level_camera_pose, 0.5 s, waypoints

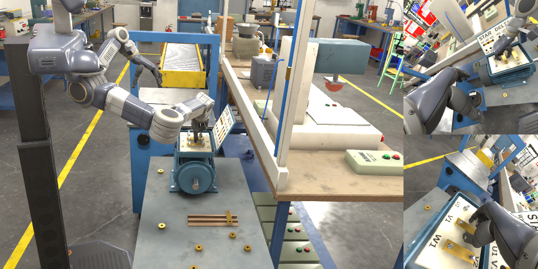R 5 649 1367, -1 100 3, -6 -3 100, 17, tips 15 24 125, 15 70 125, 6 43 74, -10 41 66, -22 39 59. L -219 450 1462, 0 100 0, -93 0 -37, 96, tips 15 12 123, 21 -106 124, 4 -106 125, -13 -107 122, -28 -104 102. Base. Camera 1631, 2 42 91, 100 -5 0
R501662592499600503494497600017t500500500i500500500m500500500r500500500l500500500 L445612615500600500407500463096t500500500i500500500m500500500r500500500l500500500 B500500500

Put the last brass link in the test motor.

R504652585500600503511497599020t500498500i500501500l500501499
